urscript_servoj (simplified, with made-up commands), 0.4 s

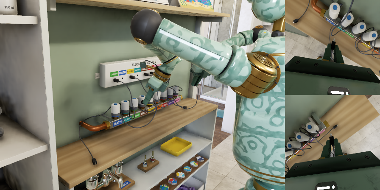R joints 128 50 -127 119 -131 81 -105, 516 -273 189, 40 -15 -90, -43 -90 -5, 13. L joints 128 35 -124 123 -129 83 -97, 490 182 193, 40 14 -91, 33 -94 -1, 11. Torso joints 288. Base. Camera -116 923 515, 62 -73 -30, -75 -66 5
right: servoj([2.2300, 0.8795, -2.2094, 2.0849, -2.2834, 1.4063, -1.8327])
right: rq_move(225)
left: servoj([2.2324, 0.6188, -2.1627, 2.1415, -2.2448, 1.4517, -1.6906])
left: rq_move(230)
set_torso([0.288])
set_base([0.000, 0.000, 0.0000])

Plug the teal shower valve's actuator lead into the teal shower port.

right: servoj([2.3214, 0.8246, -2.1222, 2.0151, -2.0733, 1.3703, -2.2178])
right: rq_move(255)
left: servoj([2.2754, 0.4701, -2.0349, 1.9732, -2.0576, 1.4213, -1.9549])
left: rq_move(255)
set_base([0.000, 0.000, -0.0001])
